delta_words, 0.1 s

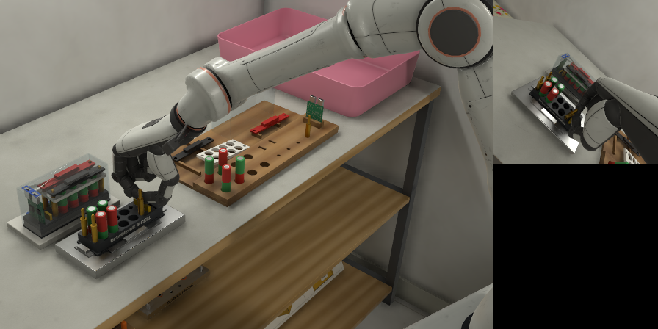R -160 771 1069, 0 100 -1, -89 0 46, 0, tips 24 59 153, 27 73 155, 9 64 89, -15 61 80, -31 59 72. Camera 1604, 2 54 84, 100 -4 0

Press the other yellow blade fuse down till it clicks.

R left 3 up 2 away 2t505525485i505477484m500500500r500500499l501500501
